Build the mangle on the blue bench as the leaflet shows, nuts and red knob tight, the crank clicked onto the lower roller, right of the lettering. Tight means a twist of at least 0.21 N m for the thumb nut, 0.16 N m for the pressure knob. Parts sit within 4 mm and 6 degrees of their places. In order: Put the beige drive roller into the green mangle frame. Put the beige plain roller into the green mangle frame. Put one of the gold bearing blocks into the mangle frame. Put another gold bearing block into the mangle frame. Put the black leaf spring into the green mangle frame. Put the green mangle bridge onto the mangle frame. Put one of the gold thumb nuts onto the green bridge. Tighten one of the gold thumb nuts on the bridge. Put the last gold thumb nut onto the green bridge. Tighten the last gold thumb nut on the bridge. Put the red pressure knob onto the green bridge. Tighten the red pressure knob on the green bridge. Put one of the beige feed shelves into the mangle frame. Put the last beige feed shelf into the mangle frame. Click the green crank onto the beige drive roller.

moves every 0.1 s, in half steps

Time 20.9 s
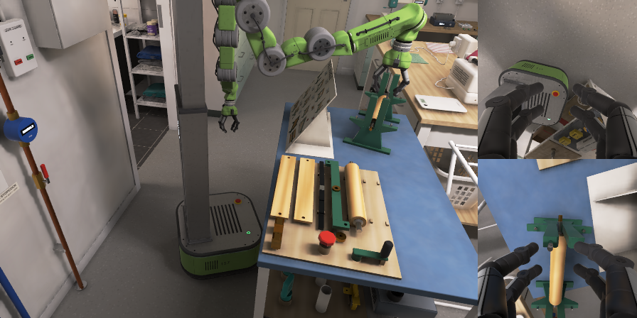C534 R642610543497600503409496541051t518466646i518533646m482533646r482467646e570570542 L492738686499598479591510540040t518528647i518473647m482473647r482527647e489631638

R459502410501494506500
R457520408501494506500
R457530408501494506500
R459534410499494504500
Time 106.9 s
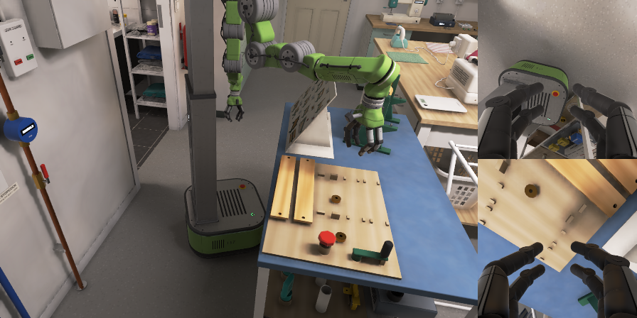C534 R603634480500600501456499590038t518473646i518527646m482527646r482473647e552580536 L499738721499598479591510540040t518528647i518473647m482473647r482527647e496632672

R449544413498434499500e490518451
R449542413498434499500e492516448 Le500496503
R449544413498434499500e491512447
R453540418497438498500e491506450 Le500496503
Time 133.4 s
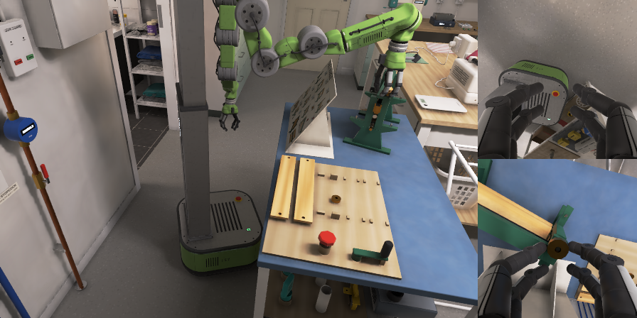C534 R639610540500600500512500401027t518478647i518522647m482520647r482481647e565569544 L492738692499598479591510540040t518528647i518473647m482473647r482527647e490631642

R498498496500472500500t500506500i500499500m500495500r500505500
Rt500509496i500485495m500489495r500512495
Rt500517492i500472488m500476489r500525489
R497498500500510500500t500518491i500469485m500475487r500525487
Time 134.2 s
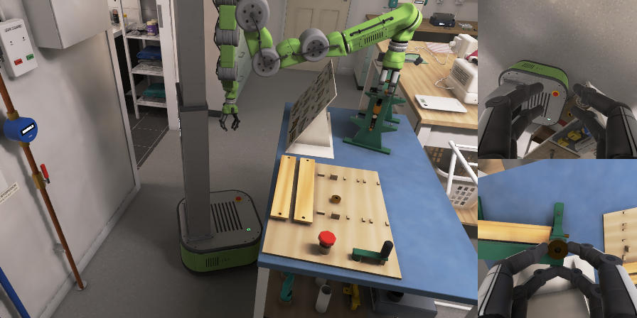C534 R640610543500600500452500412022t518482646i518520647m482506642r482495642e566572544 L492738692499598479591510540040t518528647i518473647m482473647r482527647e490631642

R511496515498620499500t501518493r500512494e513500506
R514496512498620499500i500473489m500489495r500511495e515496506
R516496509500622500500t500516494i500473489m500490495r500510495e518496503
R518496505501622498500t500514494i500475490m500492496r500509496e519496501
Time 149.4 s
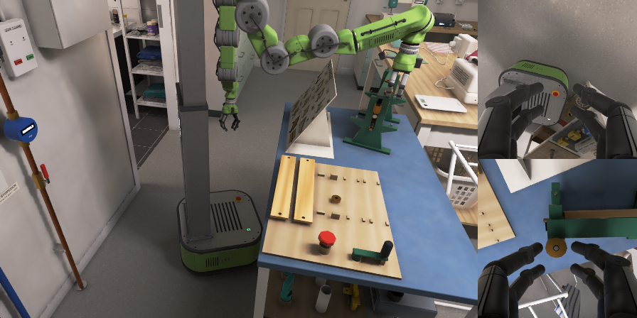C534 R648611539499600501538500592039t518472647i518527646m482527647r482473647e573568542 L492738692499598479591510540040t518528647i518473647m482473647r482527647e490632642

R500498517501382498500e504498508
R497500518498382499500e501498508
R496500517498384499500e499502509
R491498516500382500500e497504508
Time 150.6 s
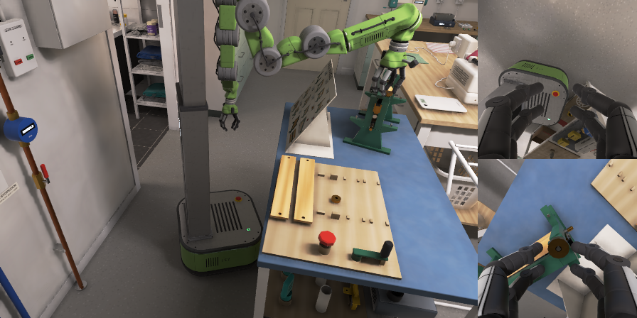C534 R641611545500600500412500452039t518472647i518527646m482527647r482473647e567569545 L492738692499598479591510540040t518528647i518473647m482473647r482527647e490631642

R485498487500382500500e492504494
R487498484500382500500t500503500i500498501m500497500r500503500e493502493
R491498481500384500500t500508500i500493501m500491500r500508500e496498492
R494500484500390500500t500503500i500498500m500498500r500502500e497494493
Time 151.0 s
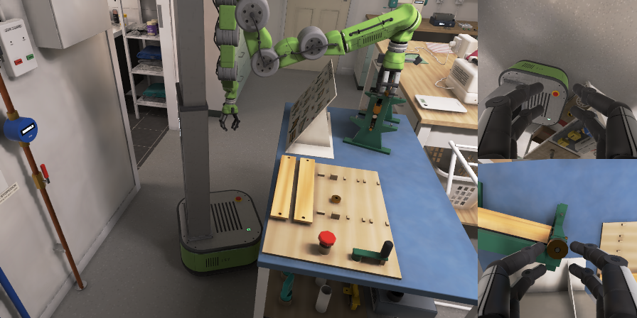C534 R639611541501600500488500401031t518477647i518524647m482523647r482477647e565570544 L492738692499598479591510540040t518528647i518473647m482473647r482527647e490631642

R497498490500428500500t500511497i500483495m500483495r500517495
Rt500502500i500497500m500498500r500502500
Rt500504500i500500501m500496500r500504500
R497498500t500508497i500487496m500491497r500508497
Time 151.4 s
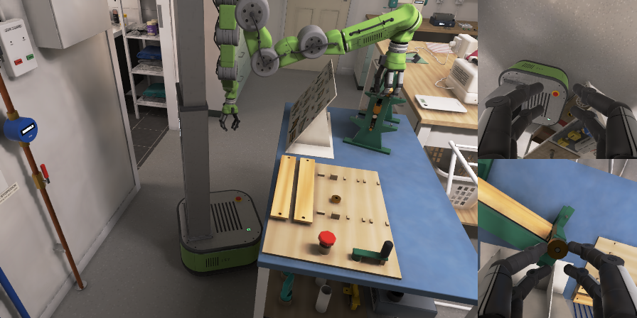C534 R639611540501600500510500400025t518480646i518522647m482517646r482483646e564569543 L492738692499598479591510540040t518528647i518473647m482473647r482527647e490631643

Rt500524489i500464482m500468483r500532483
Rt500535478i500449463m500455465r500546466
R499498502500524500500t500532481i500452467m500467475r500534475
R499498509500564500500t500532483i500455471m500470480r500530480
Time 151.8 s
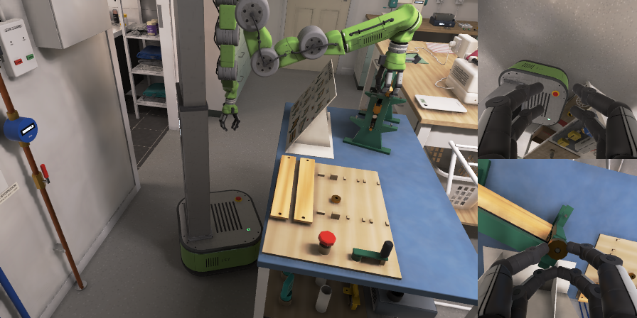C534 R639611541500600500504500400020t518482645i518519646m482504640r482495640e565569544 L492738692499598479591510540040t518528647i518473647m482473647r482527647e490631642

R501498513500596500500t501530484i500457473m500472482r500528482
R504498515500606500500t501529485i500458474m500473483r500527483
R507498515500608500500t500528486i500459476m500474484r500526484e514508508
R509498511500608500500t500526487i500460478m500476485r500524485e513498506
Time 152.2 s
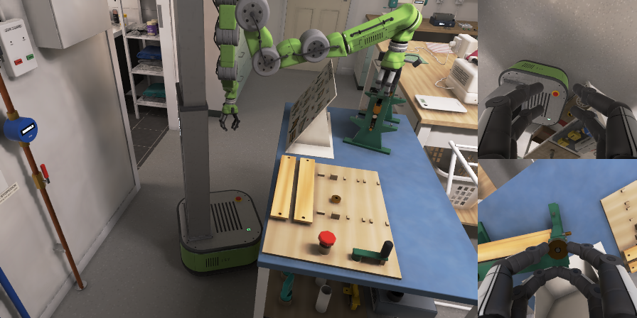C534 R640611544500600500429500430021t518483645i518519646m482505641r482495641e567572545 L492738692499598479591510540040t518528647i518473647m482473647r482527647e490631642

R511498508500608500500t500525488i500462479m500477486r500523486e514496505
R513498506500608500500t500524489i500463480m500478487r500522487e515498503
R514498505500608500500i500464481m500479488r500521488e516498502
R516498502500608500500t500523490i500465482m500480489r500520489e517498500
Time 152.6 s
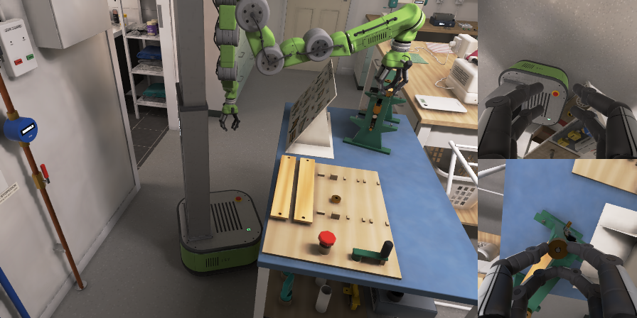C534 R643611545499600500400499501021t518483645i518520646m482505642r482495641e570572545 L492738692499598479591510540040t518528647i518473647m482473647r482527647e490631642

R516498499500608500500t500522490m500481489r500519489e516498499
R513498495498608499500t500521491i500466483r500518490e514498498
R513498492498608499500t500520492i500468485m500483491r500517491e512496496
R512498489501608498500t500519492i500469485m500484491r500516491e511496495
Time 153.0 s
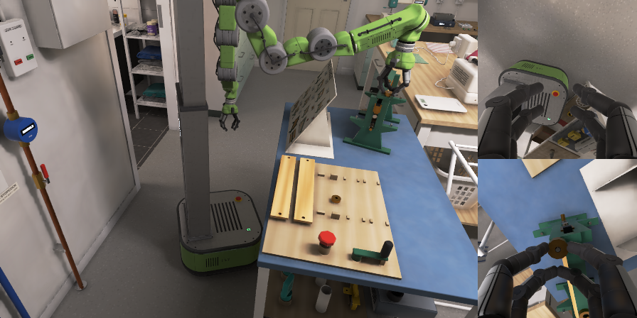C534 R646611543499600500430500571021t518482646i518520646m482505642r482495642e573571545 L492738692499598479591510540040t518528647i518473647m482473647r482527647e490632642

R509498487501608498500i500470486m500485492r500515492e507496493
R506498485500608500500t500518493i500471487m500486493r500514493e507498493
R503500485500608500500t500517493i500472488m500488494r500512494e505500493
R502500484500608500500i500473488e502500494
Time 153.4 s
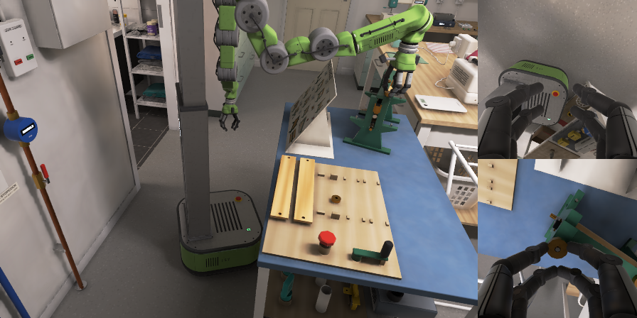C534 R647611540499600500501500600021t519482646i518519646m482505642r482494642e574571543 L492738692499598479591510540040t518528647i518473647m482473647r482527647e490632642

R498498486500596500500t500516494i500474489m500489495r500511495e500502493
R498498489498572499500i500475489m500490495r500510495e498502496
R499500492498554499500t500515494i500476490e498500496
R496500492500550500500i500477491m500491496r500509496
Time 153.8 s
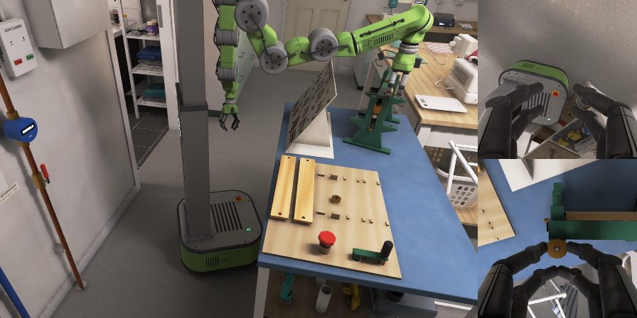C534 R647611539500600500549500587022t519481646i518519646m482505642r482494642e574571542 L492738692499598479591510540040t518528647i518473647m482473647r482527647e490632642

R496500492501548498500t499515494i501479491m500492496r500508496e498502496
R496500492501548498500t499514495i501480492m500493497r500507497
R495498494500538500500i501481492
R498500496t500514495i501481492
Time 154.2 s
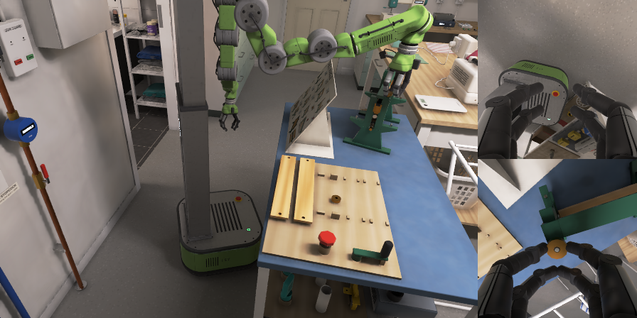C534 R646611538500600500573500569022t518481647i518519646m482506643r482494642e573572542 L492738692499598479591510540040t518528647i518473647m482473647r482527647e490631642

hold
Ri501481493m500494497r500506497
Ri501482493
R498500496501510498500
R496500495501530498500t501513495e494500498
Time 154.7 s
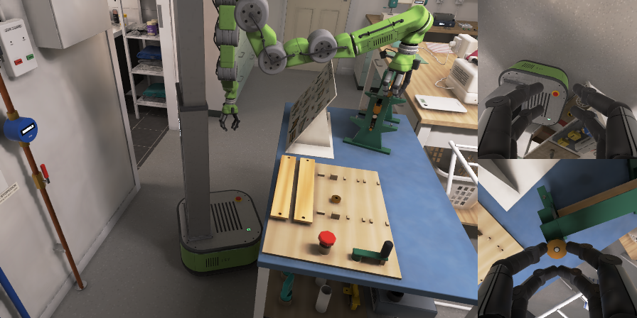C534 R646611537500600501577500564022t518481647i518519646m482506643r482494643e573572542 L492738692499598479591510540040t518528647i518473647m482473647r482527647e490631642

R495500494500544500500
R493500493500548500500e494498498 Le500500503
R493500495500538500500e493500500
R495500497500520500500t500515494i500481492m500493496r500507496e496500499
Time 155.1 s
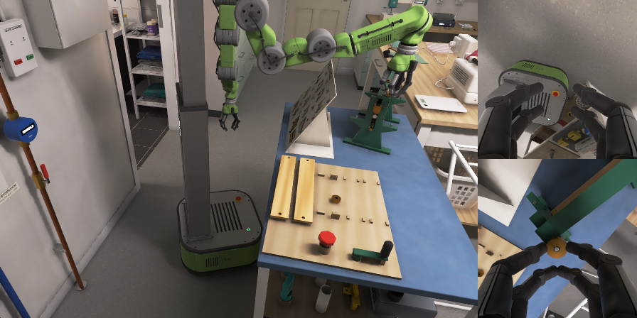C534 R645611537500600501592500540022t518480647i518519646m482506643r482494642e572571541 L492738692499598479591510540040t518528647i518473647m482473647r482527647e490631642

hold
Ri500480492m500492496r500508496
Rt501517494i500478491m500491496r500509496
R497500498498512499500t501518493i500476490m500489495r500511495
R495500497498530499500
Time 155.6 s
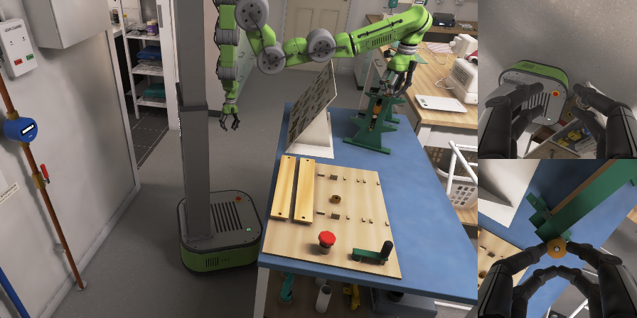C534 R645611537500600501592500539022t517480647i518519646m482506642r482494642e571571541 L492738692499598479591510540040t518528647i518473647m482473647r482527647e490631642

R492500497500544500500i500477490e496500499 Le500502500
R492500497500548500500t501517493m500490495r500510495e493500500
R492500497500540500500e496504499
hold
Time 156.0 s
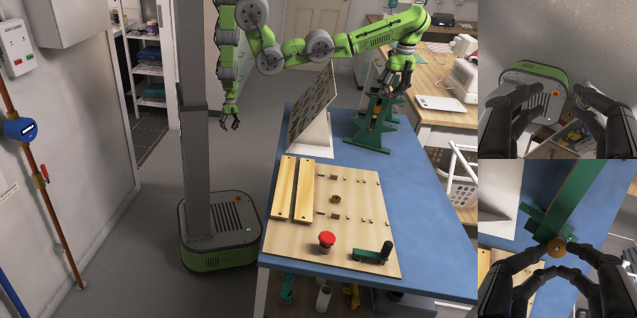C534 R644611536500600500600500508023t517480646i518519646m482505642r482494642e570572541 L492738692499598479591510540040t518528647i518473647m482473647r482527647e490631642

hold
hold
Rt501509497i500488496m500495498r500505498
Rt500499500i500499500m500499500r500501500
Ri500501500m500501500r500499500
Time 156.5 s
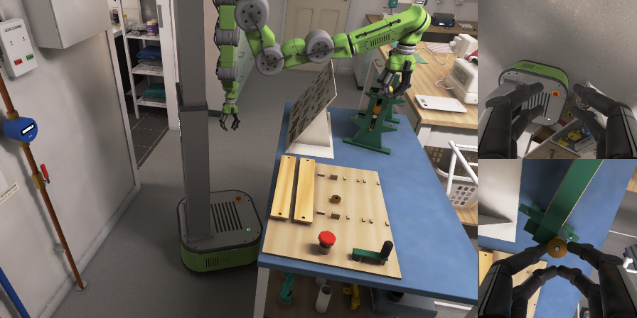C534 R643611536500600500600500506025t517479647i518521647m482506643r482493643e570572541 L492738692499598479591510540040t518528647i518473647m482473647r482527647e490631642

Rt500498500i500501500m500502500r500498500
Rt500498500i500501500m500502500r500498500
R497498500t500498500i500502500m500503500r500497500
Rt501493500i500507500m500514502r500487502
Rt501495500m500516503r500485503
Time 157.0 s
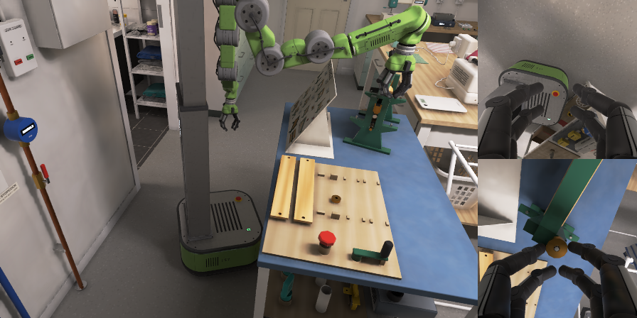C534 R643611536500600500600500506032t517476647i518524647m482511643r482489643e570572541 L492738692499598479591510540040t518528647i518473647m482473647r482527647e490631642

Rt501497500i500504500m500515503r500486503
Rm500509502r500491502
R497490498500498500500i500499500r500495501
R493476493500494500500
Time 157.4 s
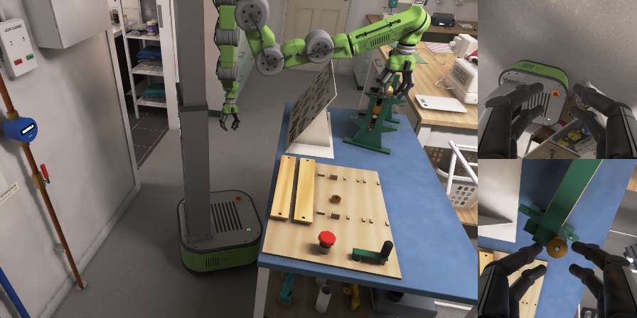C534 R643611536500600500600500506039t518472647i518528647m482525646r482475646e570572541 L492738692499598479591510540040t518528647i518473647m482473647r482527647e490631642

R484468484500480500500
R473472469500462500500m500501500r500499500
R460488452500442500500
R449506437500424500500e460504477
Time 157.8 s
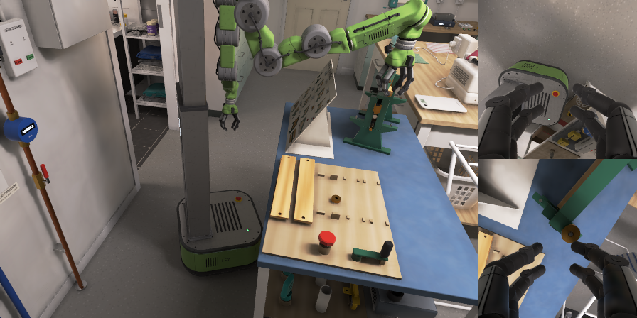C534 R639606530500600500595500532038t518472647i518527647m482526646r482474646e566567539 L492738692499598479591510540040t518528647i518473647m482473647r482527647e490631642

R443526428500412500500e457526474
R441540424500408500500e457538474 Le500504497
R439548423499406502500e456540476 Le500498500
R439550423499404502500e459542478 Le500494503
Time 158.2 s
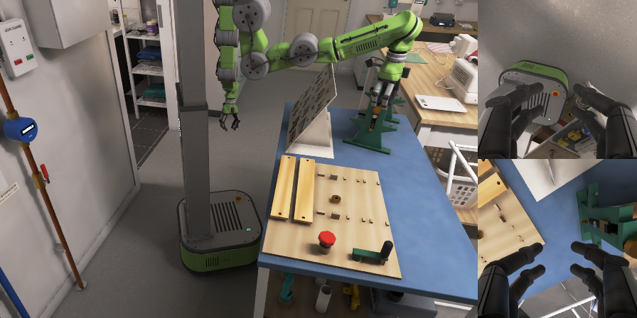C534 R627613514501600501556499583038t518472647i518527647m482527646r482473646e556574534 L492738692499598479591510540040t518528647i518473647m482473647r482527647e490632642

R438552425499404502500e462544478
R437552423499404502500e462544481 Le499498502
R437550423499404502500e464538482
R438550425499404502500e467536481 Le500498500
